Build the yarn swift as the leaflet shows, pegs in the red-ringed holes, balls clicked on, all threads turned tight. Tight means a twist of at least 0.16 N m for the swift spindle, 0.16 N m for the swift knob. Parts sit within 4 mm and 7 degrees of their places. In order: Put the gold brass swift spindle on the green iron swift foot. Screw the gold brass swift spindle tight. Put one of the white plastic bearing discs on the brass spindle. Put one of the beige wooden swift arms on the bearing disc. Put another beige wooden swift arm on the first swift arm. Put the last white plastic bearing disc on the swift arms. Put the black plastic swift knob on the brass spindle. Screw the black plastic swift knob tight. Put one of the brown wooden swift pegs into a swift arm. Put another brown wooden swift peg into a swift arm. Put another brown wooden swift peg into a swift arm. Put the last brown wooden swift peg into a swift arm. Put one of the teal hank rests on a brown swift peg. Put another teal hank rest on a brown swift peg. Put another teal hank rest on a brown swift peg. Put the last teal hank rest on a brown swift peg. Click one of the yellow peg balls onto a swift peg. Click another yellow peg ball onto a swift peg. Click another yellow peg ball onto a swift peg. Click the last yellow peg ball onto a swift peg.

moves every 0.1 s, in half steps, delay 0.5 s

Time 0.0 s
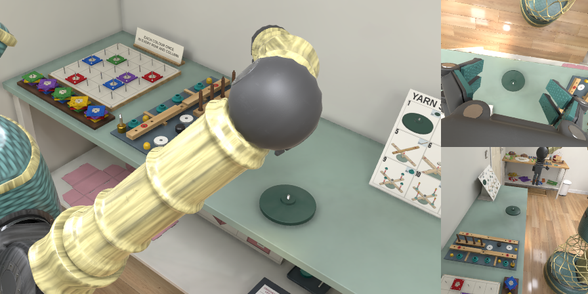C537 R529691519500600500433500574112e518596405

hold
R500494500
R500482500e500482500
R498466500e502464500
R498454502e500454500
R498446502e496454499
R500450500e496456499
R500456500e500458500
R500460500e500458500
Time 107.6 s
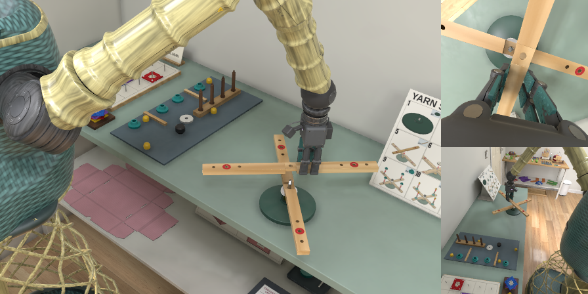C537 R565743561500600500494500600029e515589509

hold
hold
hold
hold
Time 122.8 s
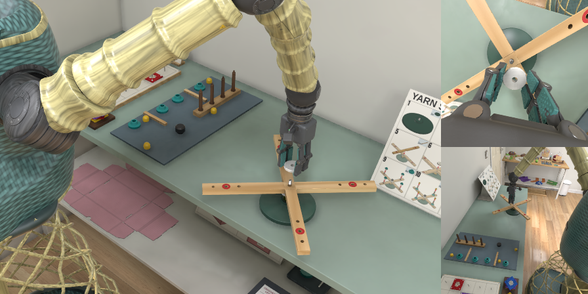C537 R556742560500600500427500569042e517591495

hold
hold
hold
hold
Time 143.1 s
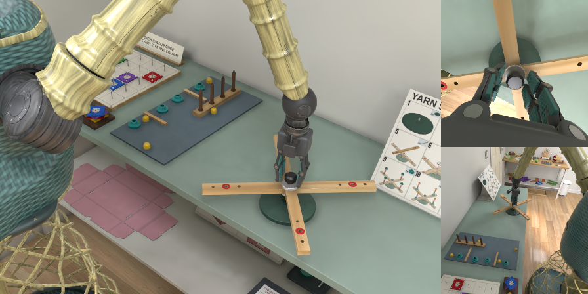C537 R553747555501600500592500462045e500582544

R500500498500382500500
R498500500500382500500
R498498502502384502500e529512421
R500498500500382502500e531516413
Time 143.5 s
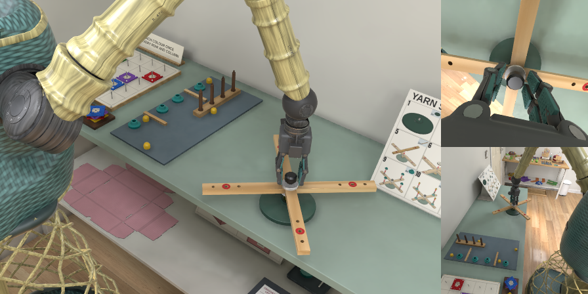C537 R553747555500600500600500507044e502582539

R502500498500382500500
R500500500502382500500
R498498502502382500500
R498500502500384500500e528534419
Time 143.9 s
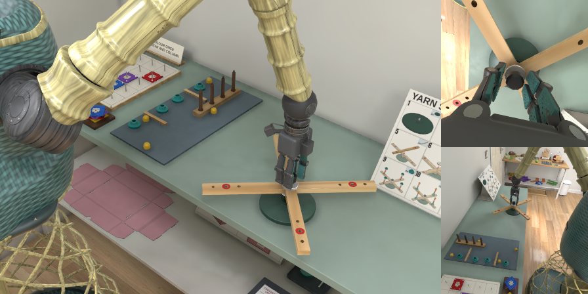C537 R553747555500600500557500582044e507583524

R498500500500384500500
R500500500500382500500
R500500502500384500500e523546426
R498500502500388500500
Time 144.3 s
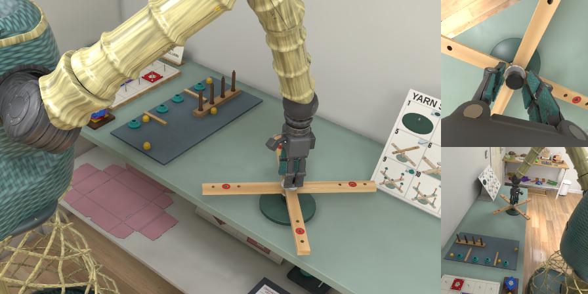C537 R553747554500600500461500592044e515588501

R498500500502390500500
R498500500502390500500e514542443
R498500500500394500500
R500500502500394500500e510538459
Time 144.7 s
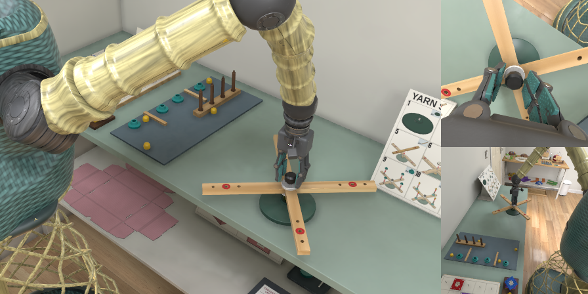C537 R553747554500600500407500538044e519595489

R500500502500394500500
R498500500500394500500e509538465
R498498502500406500500
R500498500500446500500
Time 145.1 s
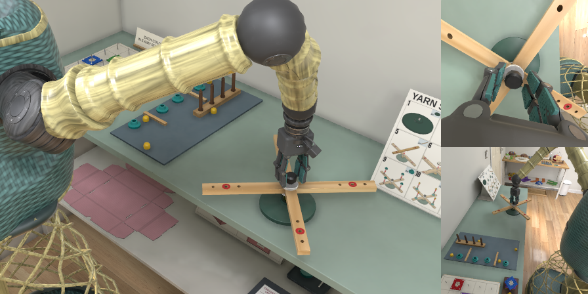C537 R553747554500600500414500448044e523606473

R500500502500484500500
R498500502
R498500500500500500500
hold
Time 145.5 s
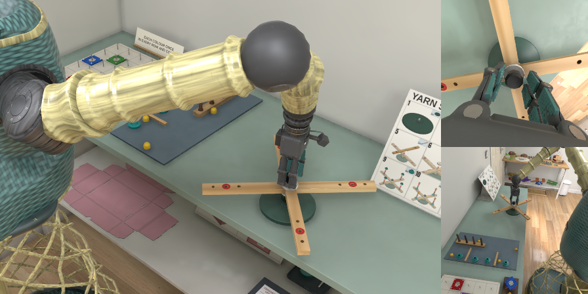C537 R553747554500600500467500405044e525612467

hold
R498498502500500500460
R498498502500500500460
R498498500500500500460
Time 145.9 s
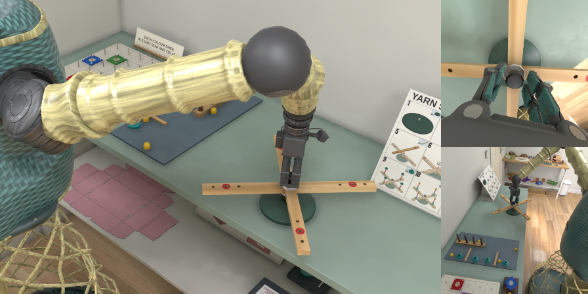C537 R553747554500600500482500402045e525614466

R500500500500500500469
R500500500500510500500
R500500500500550500500e497488510
R500500500500588500500
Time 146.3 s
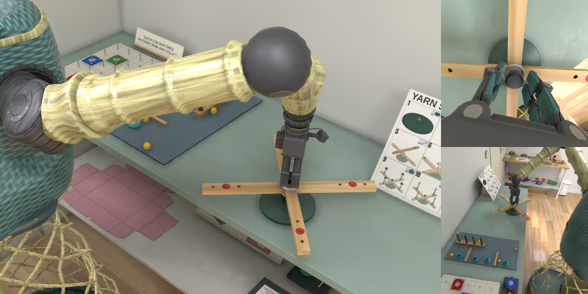C537 R553747554500600500482500402040e525614465

R498500500500606500500e494470529
R498500498500610500500
R498500498498608500500e490464539
R498500498498608500500
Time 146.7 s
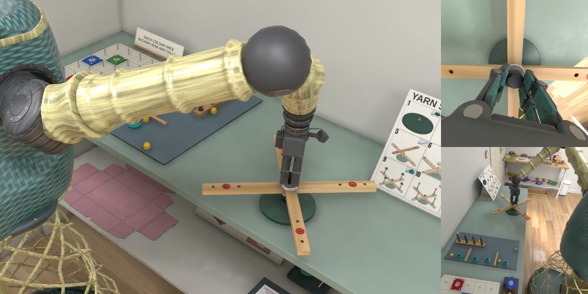C537 R553747554500600500475500403031e525614466

R498500498498594500500
R496500497498566500500e491476531
R496500497498546500500
R497500495498540502500
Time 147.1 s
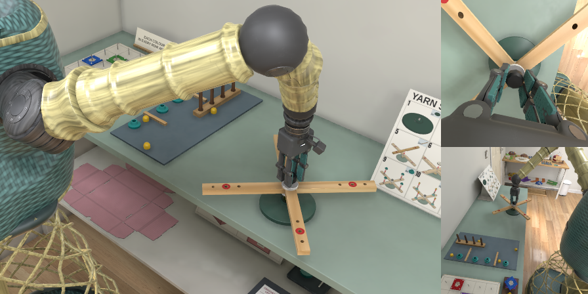C537 R553747555500600501414500449031e524608472

R497500495498538502500
R496500497498538500500
R496500497498548500500
R496500497498578502500e488472545
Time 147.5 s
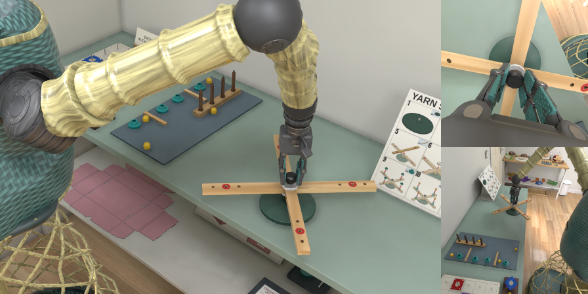C537 R554747555500600501400500506031e521601479

R494500497498606502500
R494500497498616502500e477460576
R494500497498620502500
R494500497498618502500e474470579
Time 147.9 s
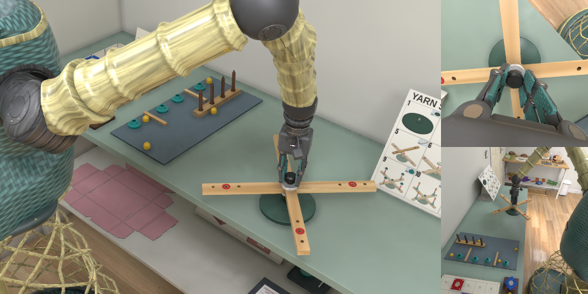C537 R554747555500600501408500540031e520596486

R494500497498618502500
R494500499500620502500
R494500499500610502500
R494500499498580502500e483490548
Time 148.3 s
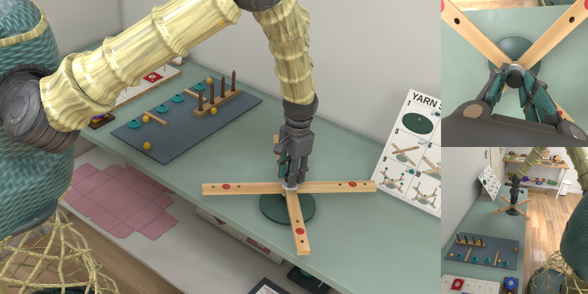C537 R554747555501600501469500595031e515588502

R494500499498554502500
R496500499500542502500
R496498501500540502500
R496498501500540500500
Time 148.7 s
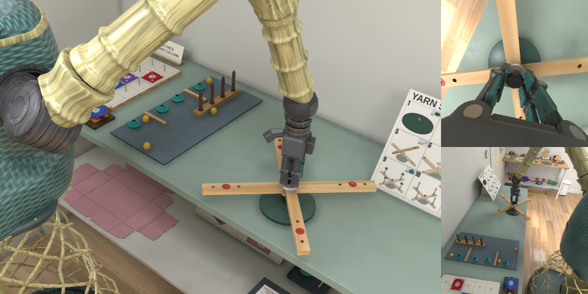C537 R554747554500600501552499586031e509583519

R496500501500548500500
R496500501500578502500
R496500501500606502500e477498559
R496498501498620500500e474500565
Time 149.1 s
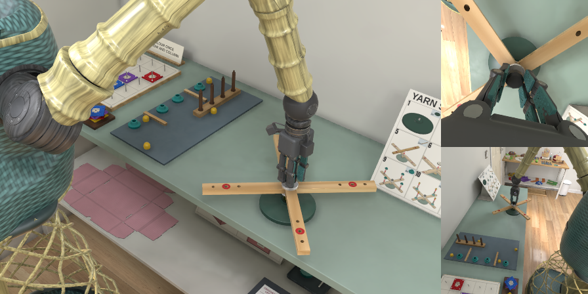C537 R554747554500600500579499562031e507583525

R498498502498606500500
R498498502500560500500
R500498502500518500500
hold
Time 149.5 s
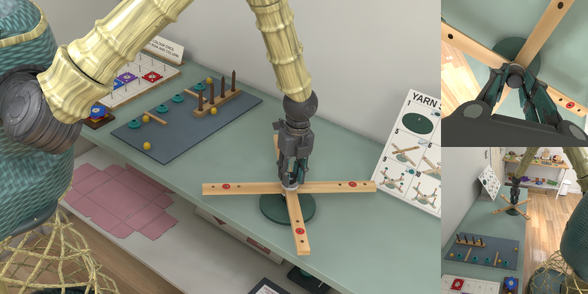C537 R554747554500600501599500511031e504582534

hold
R500498502500500500514
hold
hold
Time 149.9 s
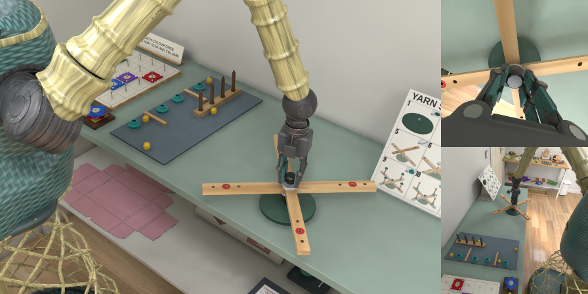C537 R553747554500600500593500462031e501582542

hold
R498500500500484500500
R498500500500440500500
R498500500500400500500
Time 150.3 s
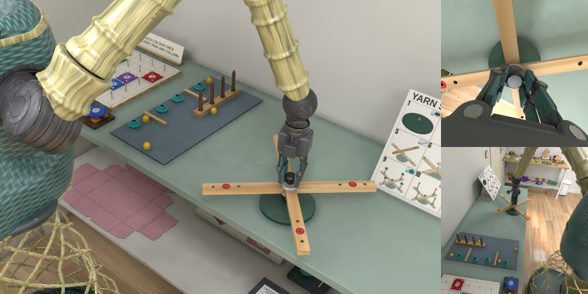C537 R553747555500600500593500462045e501582542

R500500498500384500500
R500500500500382502500
R500500502500382502500e529508423
R500500500500382500500
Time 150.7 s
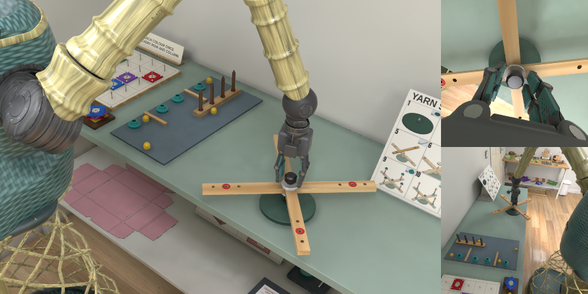C537 R553747555500600500598500481045e502582539

R498500498502382500500
R498498500502384500500
R498498502500384500500e530522419
R500500502500382500500
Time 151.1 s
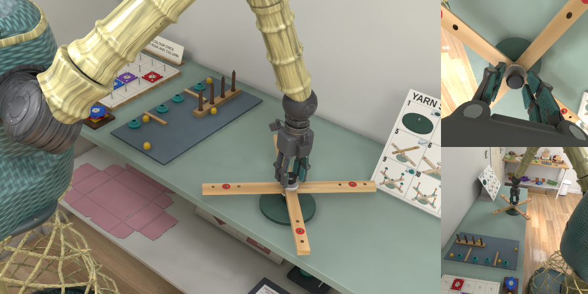C537 R553747555500600500583500555045e506582529

R500500500500384500500
R500500498500384500500e526540417
R498500500500382500500
R498500500500382500500
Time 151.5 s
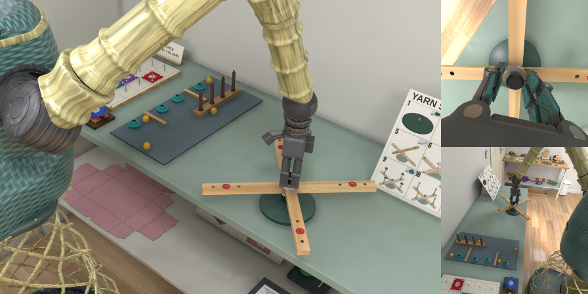C537 R553747554500600500509500600045e511585512

R500500502500386500500e520546430
R500500502500390500500
R498500500500390502500
R498500500500390502500e515542450
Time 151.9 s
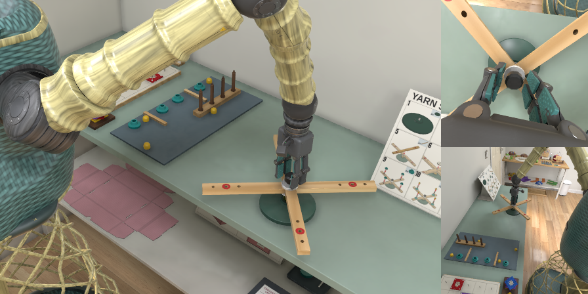C537 R553747554500600500428500570045e517592494

R500500502502392500500
R500500500502394500500e510536459
R498500500500394500500
R498498502500396500500e507532469
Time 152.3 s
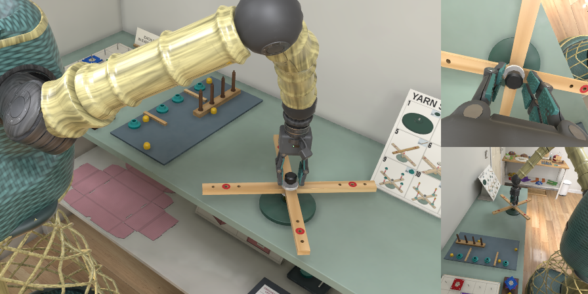C537 R553747554500600500402500481045e522604477

R498498502500416500500
R500500500502458500500
hold
R498500502500500500500
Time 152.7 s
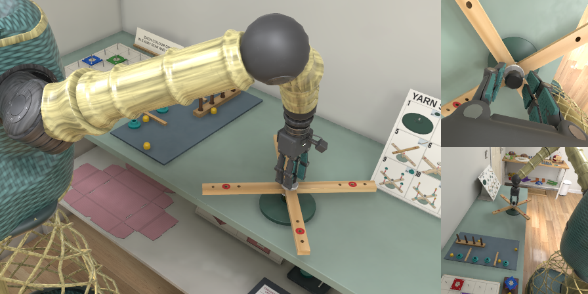C537 R553748554500600500438500421045e524610469

R498498502
R498498502500500500460
R500498500500500500460
R500500500500500500460
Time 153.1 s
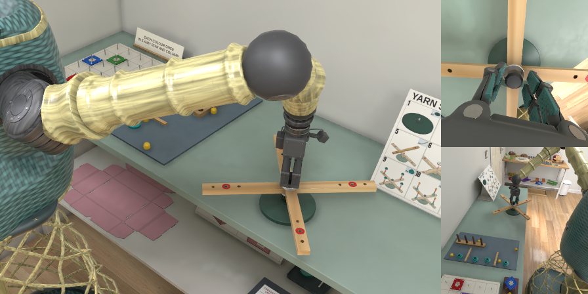C537 R554748554500600500482500402045e525615464

R498500500500500500469
hold
hold
R498500500500520500500
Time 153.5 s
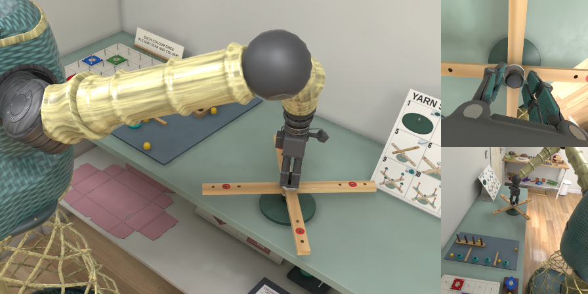C537 R553747554500600500482500402031e525615464

R498500500500560500500e497486518
R498500500498592500500e495476523
R498500500498606500500
R498500500498608500500e493466535
